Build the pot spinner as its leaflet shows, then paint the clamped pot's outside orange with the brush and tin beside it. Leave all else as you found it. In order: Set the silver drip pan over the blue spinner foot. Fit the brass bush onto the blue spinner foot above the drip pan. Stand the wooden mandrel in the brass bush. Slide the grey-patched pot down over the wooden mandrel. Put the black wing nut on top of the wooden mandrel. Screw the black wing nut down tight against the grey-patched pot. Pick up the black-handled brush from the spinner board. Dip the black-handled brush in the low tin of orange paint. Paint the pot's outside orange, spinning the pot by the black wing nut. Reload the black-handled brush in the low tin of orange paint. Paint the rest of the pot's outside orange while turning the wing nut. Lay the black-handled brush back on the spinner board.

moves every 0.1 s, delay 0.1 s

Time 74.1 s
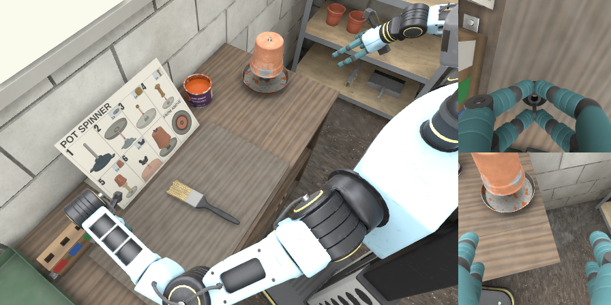C557 R605666462457579544572500570112t519434632i519566632m481566631r481434631e692600401 L425708313499600500596501474000t519506630i519492630m481493630r481507630e488650269

B508445524
B509440525
B510436527
B511433529
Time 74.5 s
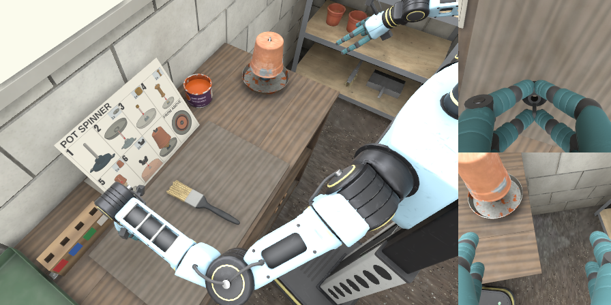C557 R610666479454579541567500575112t519434632i519566632m481566631r481434631e702600424 L442708318499600500598501481000t519506630i519492630m481493630r481507630e506650278

Lt500480488m500532477 B511431530
B511429531
B511427532
B512426532
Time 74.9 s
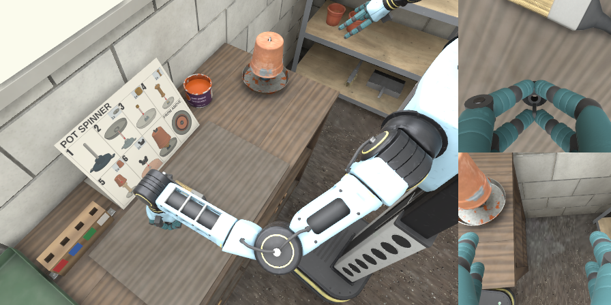C557 R615666501451579537560500580112t519434632i519566632m481566631r481434631e711600454 L461708326499600500599501489000t519506630i519492630m481493630r481507630e529650292

B512427531
B511428531
B511429531
B510432530
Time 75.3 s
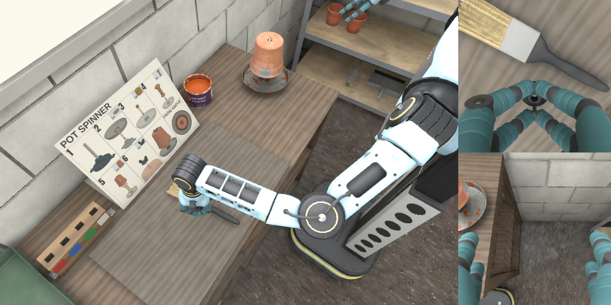C557 R619666525447579532552500585112t519434632i519566632m481566631r481434631e718600486 L481708337499600500600501498000t519506630i519492630m481493630r481507630e551650309

B510435528
B509439526
B509443524
B508449522
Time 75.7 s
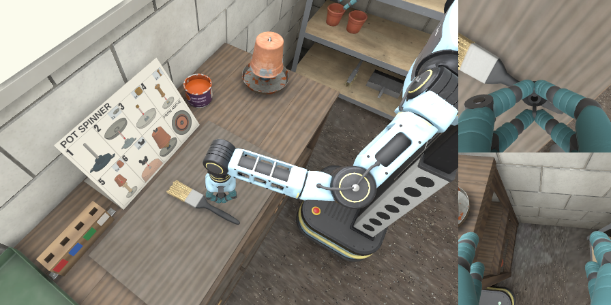C557 R620666546445579528545500589112t519434632i519566632m481566631r481434631e722600516 L498708347499600500600501506000t519506630i519492630m481493630r481507630e570650325

B507454520
B505460517
B504466514
B504473511
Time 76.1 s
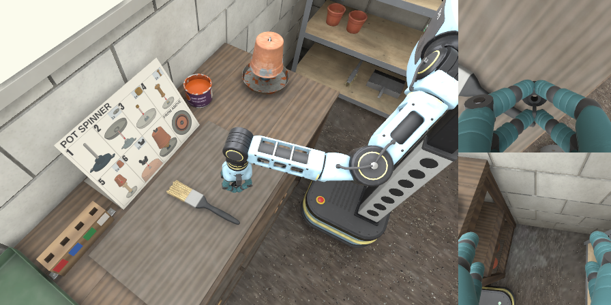C557 R620666560444579525540500592112t519434632i519566632m481566631r481434631e723600537 L509708355499600500599501512000t519506630i519492630m481493630r481507630e583650338

B503481509
B502488506
hold
hold
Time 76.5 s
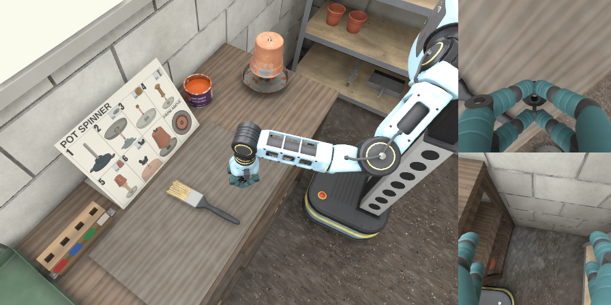C557 R619666566443579523538500592112t519434632i519566632m481566631r481434631e724600547 L513708359499600500599501514000t519506630i519492630m481493630r481507630e589650344

hold
hold
hold
hold
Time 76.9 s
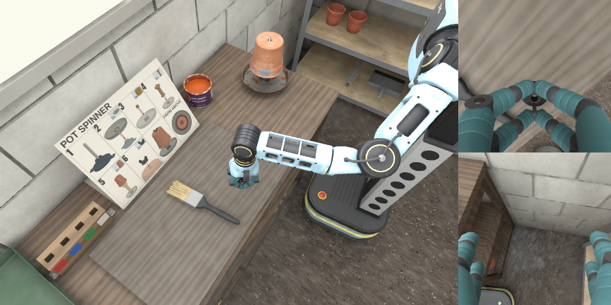C557 R619666565443579524538500592112t519434632i519566632m481566631r481434631e724600547 L513708358499600500599501514000t519506630i519492630m481493630r481507630e589650344

R494502492500496502500 L504495511500496500500
R485504481500492505500 L506491522500490500500
R474508467500487509500 L510486536500484500500t500481489i500533476
R466511459499483511500 L512483546500480500500
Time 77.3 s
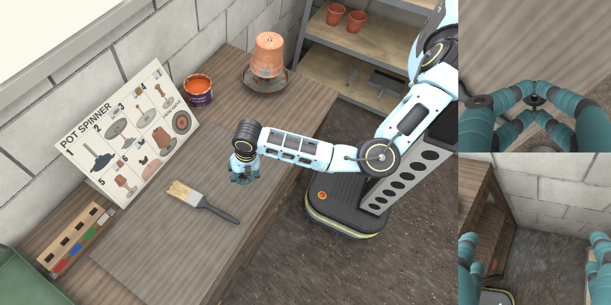C557 R616667562440577521533501594112t519434632i519566632m481566631r481434631e723601548 L514706362499600500598501520000t519506630i519492630m481493630r481507630e589651344

R461513453499481513500 L514481553500478500500e496511513
R459513450499479514500 L514480555501476500500e494514517
R459513449499479514500 L514480556501476500500e492513520
R458513449499479514500 L514479555501476500500e488505518
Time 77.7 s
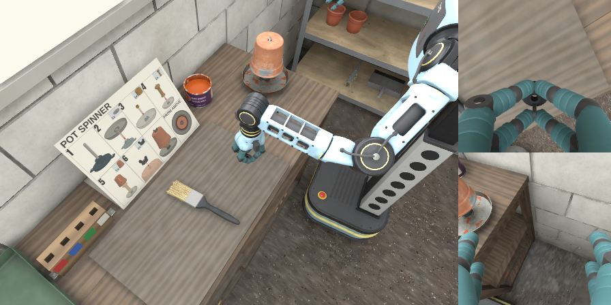C557 R603671546427568506512505599112t519434632i519566632m481566631r481434631e717611554 L517700379498600499590502544000t519506630i519493630m481493630r481507630e588653347

R458513449500479514500 L515479556501476500500e484495515
R458513449500479515500 L515479555501476499500e482489514
R458513449500479515500 L515480555501476499500e479486516
R458513449499479514500 L514480555501476499500e479486518
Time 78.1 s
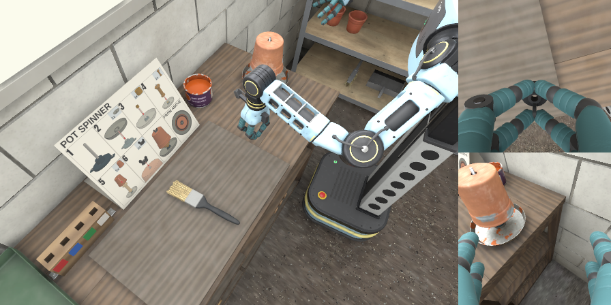C557 R588675529418556487488505599112t519434632i519566632m481566631r481434631e707629558 L522694398499600499575502567000t519506630i519493630m481493630r481507630e583654352

R458513449499479514500 L514480555501476500500e478485521
R459512451499479514500 L514480555501476500500e478484524
R465510458500483512500 L515479555501476500500e479484527
R473508468500487509500 L515479555501476499500e479485532
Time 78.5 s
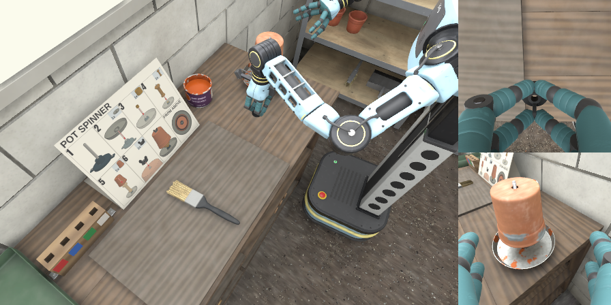C557 R574679513416543466464503593112t519434632i519566632m481566631r481434631e694645557 L526687416499600499554502584000t519506630i519493630m481493630r481507630e576649359

R485505481500492506500 L515479555501476500500e480483533
R494502491500496503500 L515479555501476500500e480480536
L515479555501476500500e482479537
L515479555501476500500e484478540
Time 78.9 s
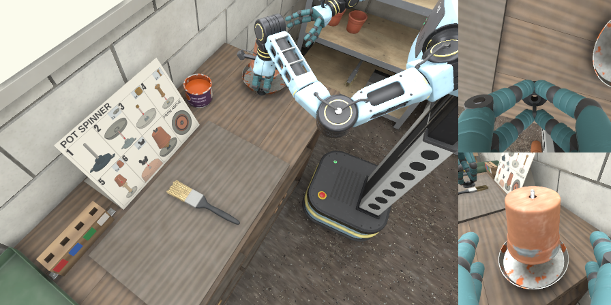C557 R569681506417537459455500590112t519434632i519566632m481566631r481434631e686649556 L530681435499600499529501596000t519506630i519493630m481493630r481507630e570643369

L514479555501476500500e487478542
L514479555501476500500e490479545
L514480554501476500500e493479546
L515480554501476500500e496479548
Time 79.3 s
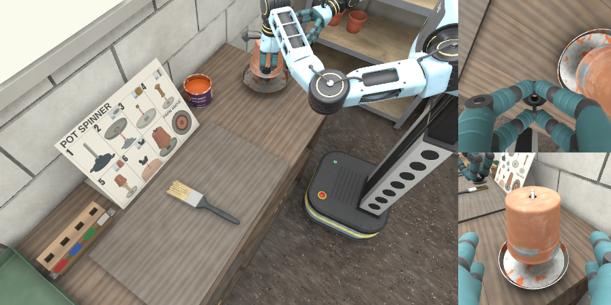C557 R569681506417537459455500590112t519434632i519566632m481566631r481434631e686649556 L535674453500600499501501600000t519506630i519493630m481493630r481507630e565636383

L515481554501476500500e500481549
L514482555501476501500
L514484555501476501500
L515486554500476501500
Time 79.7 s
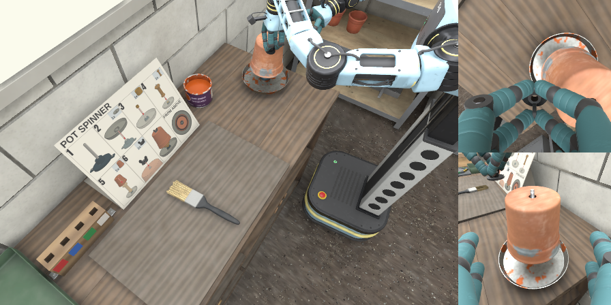C557 R569681506417537459455500590112t519434632i519566632m481566631r481434631e686649556 L539668471500600499474501597000t519506630i519493630m481493630r481507630e564630399

L515488554501476500500
R501499498 L514490552501477500500
L511496542501482501500
L509501529501487501500
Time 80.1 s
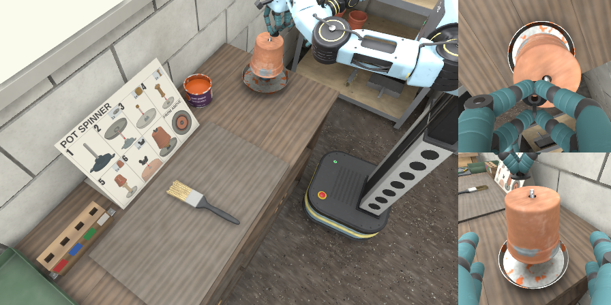C557 R569681506417537459455500590112t519434632i519566632m481566631r481434631e686649556 L543664490501600499449501586000t519506630i519493630m481493630r481507630e569625417

L505504514
hold
L500501499
hold
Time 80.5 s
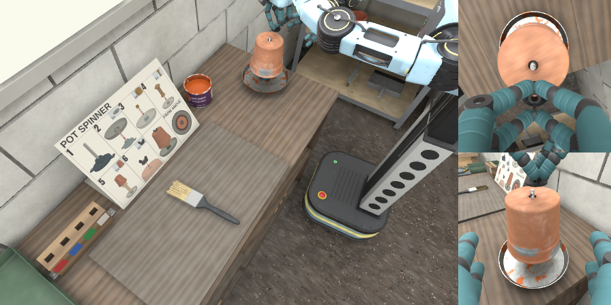C557 R569681506417537459455500590112t519434632i519566632m481566631r481434631e686649556 L545665495500600500442500581000t519506630i519493630m481493630r481507630e573623425

hold
hold
hold
hold
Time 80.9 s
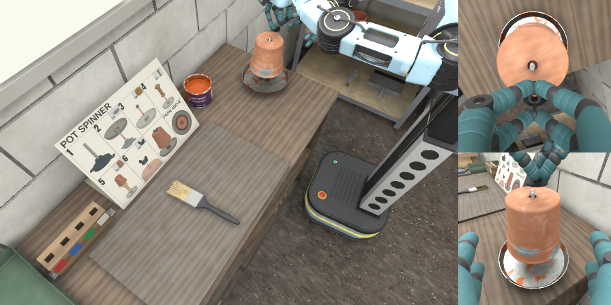C557 R569681506417537459455500590112t519434632i519566632m481566631r481434631e686649556 L545665495500600500442500582000t519506630i519493630m481493630r481507630e573623425

R500499497 L501500496
Lt500481490m500532476r500469478
hold
hold
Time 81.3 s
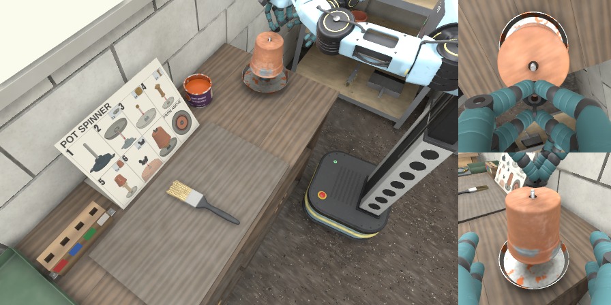C557 R569681506417537459455500590112t519434632i519566632m481566631r481434631e685649556 L545665495500600500442500582000t519507630i519493630m481493630r481507630e573624424

hold
L496501494
R500500498 L491503490
L487505487
L487506486
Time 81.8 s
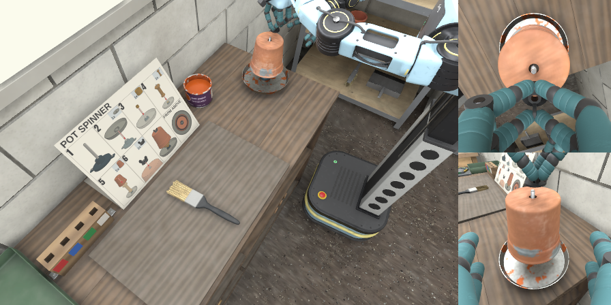C557 R569681506417537459455500590112t519434632i519566632m481566631r481434631e685649555 L544666494500600500442500581000t519507630i519493630m481493630r481507630e572624424

L490507489
R501499498 L495508493
L498508496
L500509498
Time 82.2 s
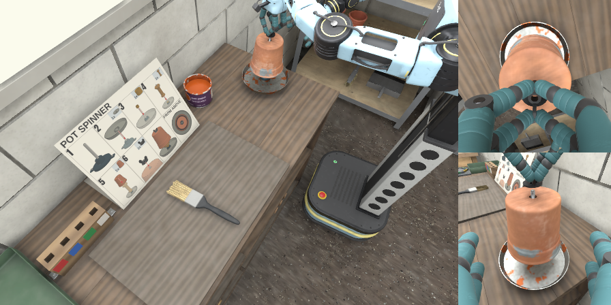C557 R568681506417537459455500590112t519434632i519566632m481566631r481434631e685649555 L540668491500600500442500582000t519507630i519493630m481493630r481507630e571625421

L501509498500499501500
L501509498
hold
L500505498500503500500
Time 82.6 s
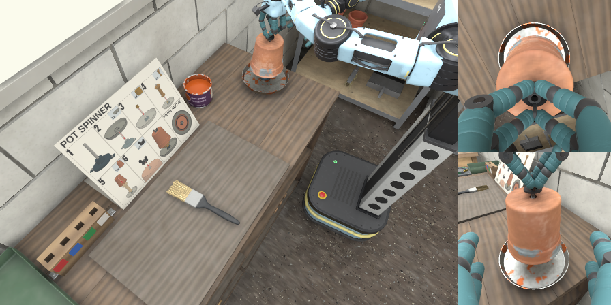C557 R569681506417537459455500590112t519434632i519566632m481566631r481434631e685649555 L540671491499600500442500581000t519507630i519493630m481493630r481507630e571626421

L500505499500520499500
L500505499499540499500
L500505499499556500500
L500501498500562500500
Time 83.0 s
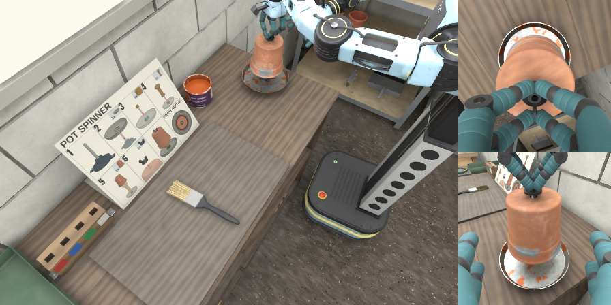C557 R569681506417537459455500590112t519434632i519566632m481566631r481434631e685649555 L540672491500600500457500590000t519507630i519493630m481493630r481507630e571626421

L501499497501564500500
L501499497501564500500
L501499498501564500500
L501499499500564500500
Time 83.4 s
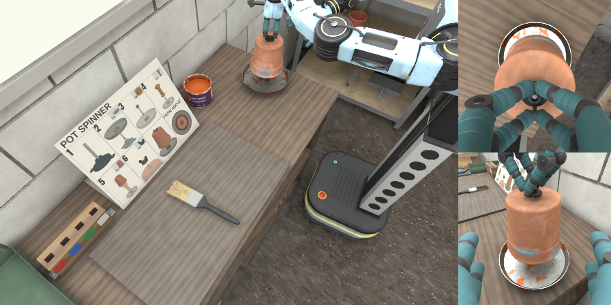C557 R569681506417537459455500590112t519434632i519566632m481566631r481434631e685649555 L540672491500600500527500596000t519507630i519493630m481493630r481507630e571625421

L501499499500564500500
L501499499500561500500
L502499498501544500500
L501499498501524500500
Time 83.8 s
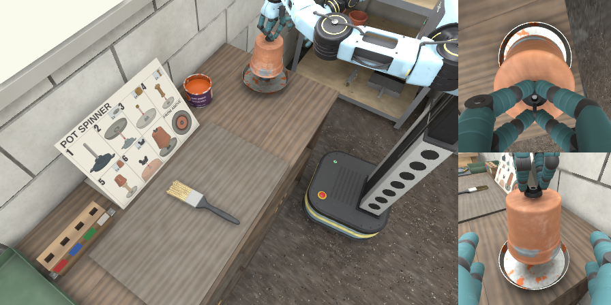C557 R569681506417537459455500590112t519434632i519566632m481566631r481434631e685649555 L540673491500600500584500554000t519507630i519493630m481493630r481507630e571624421

hold
L501499498500502500500
hold
hold
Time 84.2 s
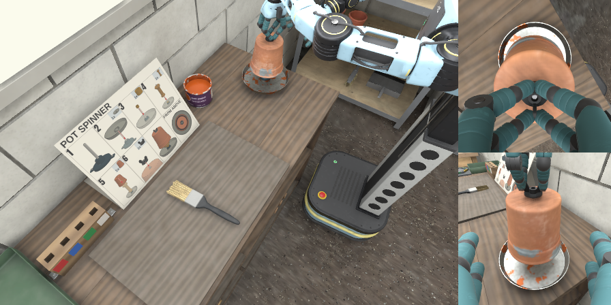C557 R569681506417537459455500590112t519434632i519566632m481566631r481434631e685649555 L540673491500600500594500535000t519507630i519493630m481493630r481507630e570624420

hold
Lt500485493i500526484m500525484r500475484
L501497498t500495498i500509496m500509496r500491496
L501492498t500501500i500499500m500499500r500501500
L501487498t500503500i500497500m500497500r500503500
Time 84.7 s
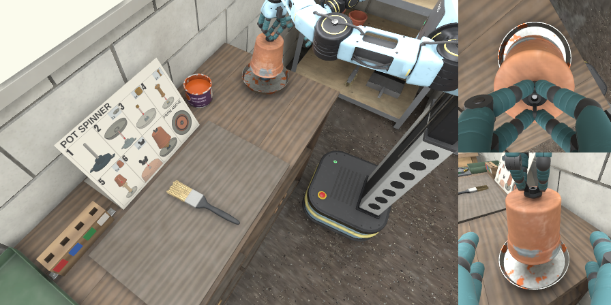C557 R569681506417537459455500590112t519434632i519566632m481566631r481434631e685649555 L540672491500600500594500535000t519508631i519492631m481492630r481508631e571624420

L501483498t500505500i500496500m500496500r500504500
L501483498t500507500i500493500m500493500r500507500
L501489498i500495500m500494500r500505500
L501494499t500503500
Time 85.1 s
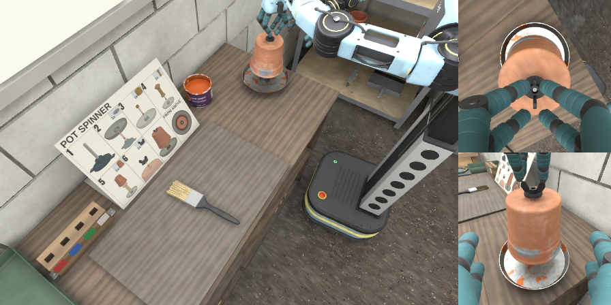C557 R569681506417537459455500590112t519434632i519566632m481566631r481434631e685649555 L540667491500600500593500536012t519514631i519486631m481487631r481514631e570622420

Lm500498500
Li500499500
hold
hold
Lt500516500i500491500m500513495r500487495
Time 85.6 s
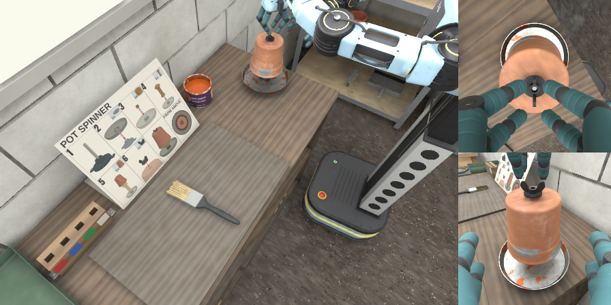C557 R569681506417537459455500590112t519434632i519566632m481566631r481434631e685649555 L540667491500600500593500535015t519516631i519484631m481484631r481515631e571621421

Lt500522503i500486503
Lt500523502i500486503m500512496r500488496
Lt500521499i500486501m500510496r500491496
Li500487500r500492497
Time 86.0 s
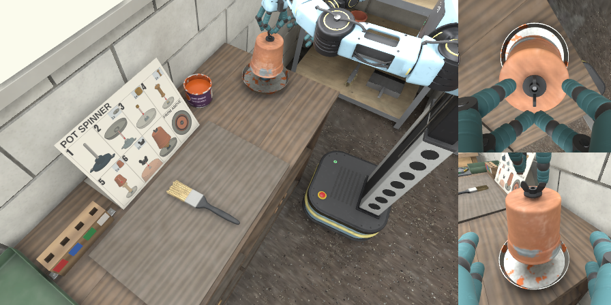C557 R569681506417537459455500590112t519434632i519566632m481566631r481434631e685649555 L540667491500600500593500536052t519539633i519471633m481493627r481506628e571621421

Li500488500m500508497
Li500488499
Li500489499
Li500491498
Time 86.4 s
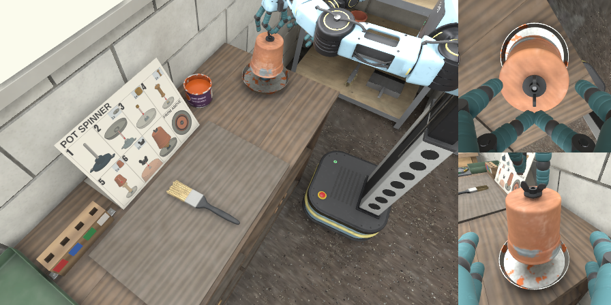C557 R569681506417537459455500590112t519434632i519566632m481566631r481434631e685649555 L540667491500600500593500535077t519550631i519457633m481494628r481506628e571621421

hold
hold
L492499499506500502500
L483500501512500504500
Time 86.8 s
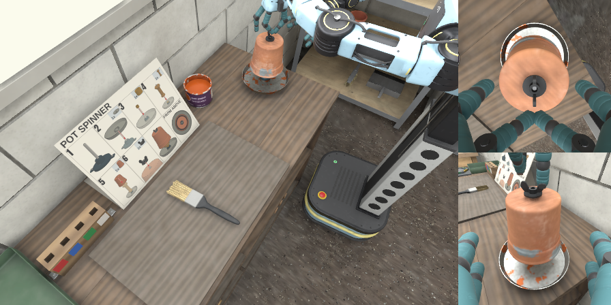C557 R569681506417537459455500590112t519434632i519566632m481566631r481434631e685649555 L540667491500600500593500535084t519550631i519450631m481494628r481506628e571621421

L478504502515500506500
L479508501514500505500
L486514500510500504500
L492517500e499516494
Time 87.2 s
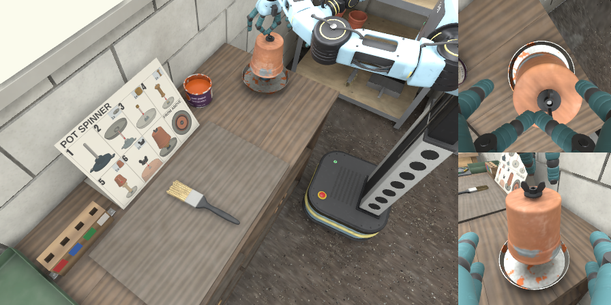C557 R569681506417537459455500590112t519434632i519566632m481566631r481434631e685649555 L533668492495599515594500535084t519550631i519450631m481494628r481506628e568623415

L498515503e502512503
L500508507
L504503513
L510500518
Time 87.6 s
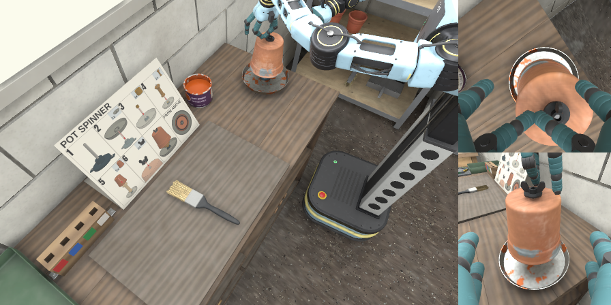C557 R569681506417537459455500590112t519434632i519566632m481566631r481434631e685649555 L532673494494598518594500535084t519550631i519450631m481494628r481506628e568627414

L519499517
L527499514
L531500507
L529501498
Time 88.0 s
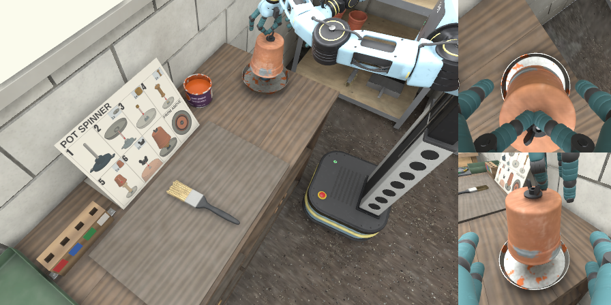C557 R568681506417537459455500590112t519434632i519566632m481566631r481434631e685649555 L537673499493598518594500535084t519550631i519450631m481493628r481505628e570627419

L523500488
L515499480
L506500476
L497500475
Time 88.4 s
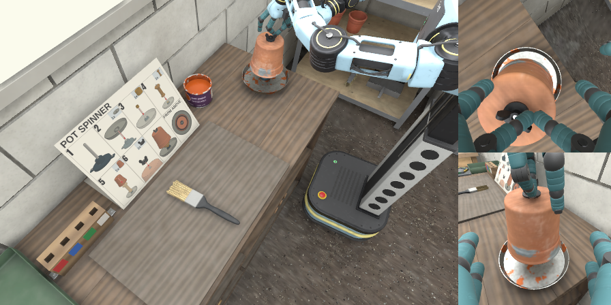C557 R568681506417537459455500590112t519434632i519566632m481566631r481434631e685649555 L544673497492598518594501535084t519550631i519450631m481493628r481505628e568629414

L487500477m500512493
L477500481
L471500489m500511494
L470500498
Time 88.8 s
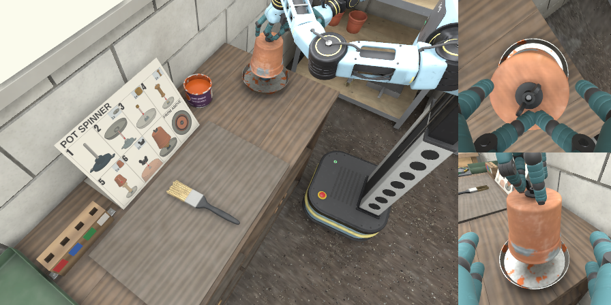C557 R569681506417537459455500590112t519434632i519566632m481566631r481434631e685649555 L540673490493598518594500535084t519550631i519450631m481495627r481506628e566629407

L477500508
L485500516
L495499520
L504499522
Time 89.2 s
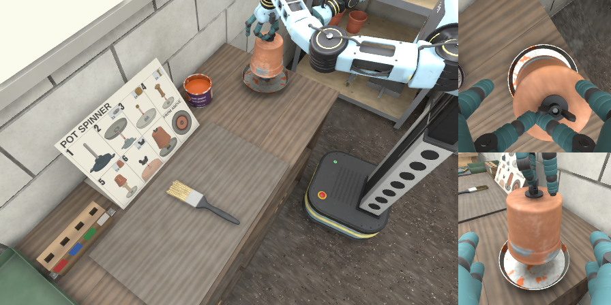C557 R568681506417537459455500590112t519434632i519566632m481566631r481434631e685649555 L532673493494598518594499535084t519550631i519450631m481495627r481507628e567628412

L515499520
L525500517
L530501510
L531501501
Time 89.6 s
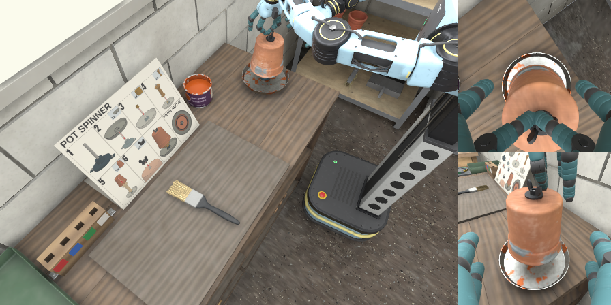C557 R568681506417537459455500590112t519434632i519566632m481566631r481434631e685649555 L536673499493598518594500535084t519550631i519450631m481495627r481506628e570626419

L525500490
L518499482
L509499477
L500500475
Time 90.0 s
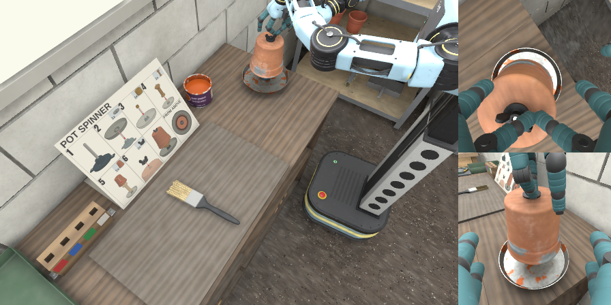C557 R569681506417537459455500590112t519434632i519566632m481566631r481434631e685649555 L544673497492598518594501535084t519550631i519450631m481495627r481506628e568628414

L488500476
L478500480
L471500487
L470500496
